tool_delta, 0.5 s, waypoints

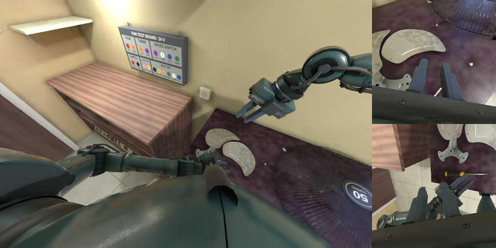R 192 297 295, -40 89 19, 85 45 -29, 24. L 170 533 218, 82 52 24, 18 16 -97, 23. Base. Head 11 49. Camera 1395, 0 75 66, 100 0 0

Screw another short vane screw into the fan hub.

R490488466506495475500 L512600589464466506500 B500500500 E500499
